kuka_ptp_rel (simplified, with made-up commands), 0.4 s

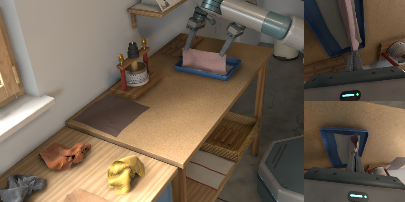R joints 106 5 -100 117 -108 75 -60, 518 124 115, 42 18 -89, 1 98 20, 2. L joints 113 18 -120 90 91 -71 67, 721 121 112, 32 18 -93, 2 98 19, 2. Torso joints 600. Base. Camera -176 1784 990, 48 -69 -54, -84 -53 -7

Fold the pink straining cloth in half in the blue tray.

R: PTP_REL {A1 -0.80, A2 1.47, A3 -0.27, A4 1.65, A5 -2.01, A6 -0.78, A7 1.15}
R: GRIP(0.0)
L: PTP_REL {A1 -0.40, A2 -1.06, A3 -0.17, A4 -0.21, A5 -0.61, A6 -0.33, A7 0.72}
L: GRIP(0.1)
